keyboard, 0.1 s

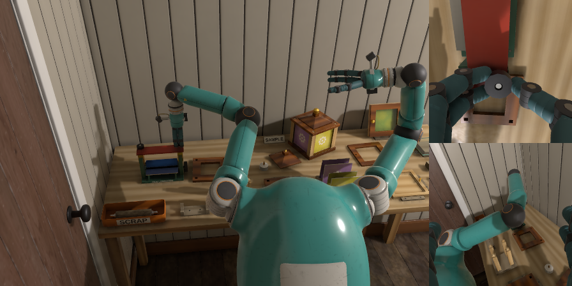R 360 584 1137, -96 19 21, 24 16 96, 126, tips 0 -75 146, 12 74 147, -12 74 147. L -170 935 1329, 0 100 0, -5 0 100, 18, tips 0 18 145, 12 -17 146, -12 -18 146. Base. Camera 1878, -2 58 81, 100 3 0

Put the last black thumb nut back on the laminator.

L> e12 x15
